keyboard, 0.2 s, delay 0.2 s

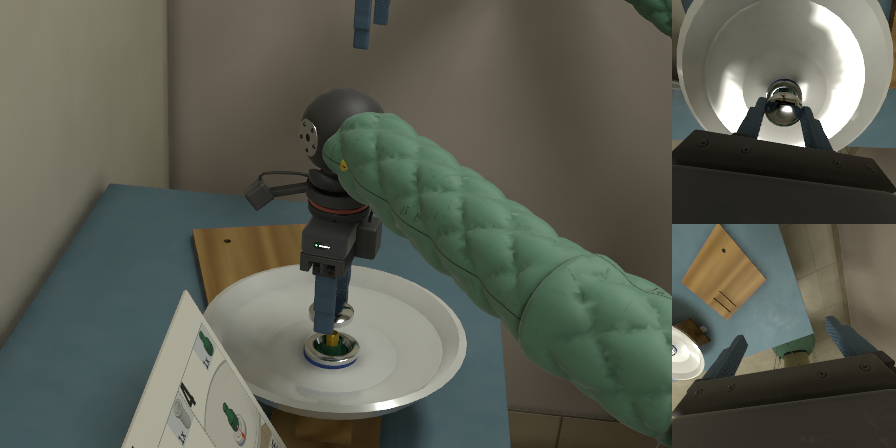R 78 452 1461, 0 100 0, 26 0 97, 110. L 33 619 978, 0 100 0, 26 0 96, 48. Camera 765, 3 47 88, 100 -6 0

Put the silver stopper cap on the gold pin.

L> a1 f6 x10
